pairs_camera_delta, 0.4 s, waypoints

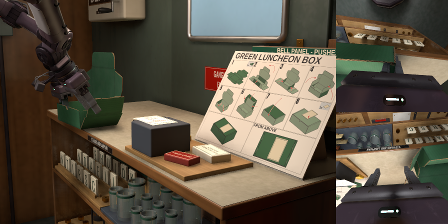R -234 -15 1268, 47 76 45, -53 -16 83, 69. L -383 10 1568, 15 95 27, -55 -14 82, 9. Base. Camera 1161, 0 -98 -18

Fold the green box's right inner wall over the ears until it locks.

R: position x=-27 y=-33 z=+41 rotation rx=-3.5 ry=-1.0 rz=+6.1 grip=+1 | L: position x=-1 y=+2 z=+0 rotation rx=+0.3 ry=+1.0 rz=+0.5 grip=-9 | base forward=+0 left=+0 turn_left=+0.0
